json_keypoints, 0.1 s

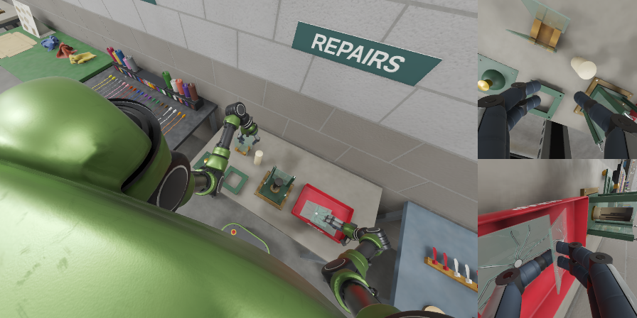R 466 -311 62, 13 81 -57, 1 58 82, 0, tips 0 -9 144, 12 5 145, -12 4 146. L 565 280 251, 0 0 -100, 32 -95 0, 46, tips 0 32 145, 12 -31 146, -12 -30 146. Base. Camera 89 35 1018, 40 26 -88, 54 -84 0
{"right": {"points": [449.7, -408.0, 131.1, 465.6, -316.7, 54.2, 465.7, -305.1, 70.6], "thumb": [0.0, -9.0, 144.1], "index": [11.5, 4.8, 145.1], "middle": [-11.5, 4.2, 145.6]}, "left": {"points": [564.9, 280.1, 370.9, 575.8, 248.7, 251.0, 554.7, 310.7, 250.8], "thumb": [0.0, 32.1, 145.3], "index": [11.5, -30.7, 146.2], "middle": [-11.5, -30.4, 146.3]}, "base": [0.0, 0.0, 0.000]}

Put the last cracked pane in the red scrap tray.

{"right": {"points": [449.2, -414.9, 111.7, 465.0, -324.0, 34.3, 465.2, -312.4, 50.6], "thumb": [0.0, 23.9, 121.4], "index": [11.5, -24.2, 125.9], "middle": [-11.5, -26.3, 126.6]}, "left": {"points": [564.8, 280.5, 370.9, 575.4, 249.3, 251.0, 554.5, 311.0, 250.7], "thumb": [0.0, 31.7, 144.8], "index": [11.5, -30.9, 146.2], "middle": [-11.5, -30.2, 146.5]}, "base": [0.1, -0.1, 0.000]}
